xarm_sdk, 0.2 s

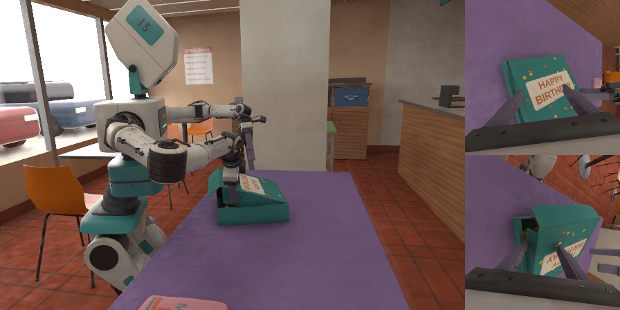R 402 -102 122, 9 55 -83, 20 80 56, 78. L 491 100 172, 5 -59 -80, -8 -81 59, 105. Base. Camera 321 -1222 529, 6 97 -23, 100 -8 -4
right.set_servo_cartesian([401.7, -101.9, 121.9, 145.9, -2.0, 167.7])
right.set_gripper_position(516)
left.set_servo_cartesian([490.9, 100.0, 171.8, 143.9, -5.0, -1.7])
left.set_gripper_position(696)
base.move(0.0, 0.0, 0.0)

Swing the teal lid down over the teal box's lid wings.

right.set_servo_cartesian([402.0, -101.6, 121.7, 145.9, -1.9, 167.7])
right.set_gripper_position(514)
left.set_servo_cartesian([510.4, 85.1, 169.4, 143.6, -9.5, -8.0])
base.move(0.1, 0.0, 0.0)
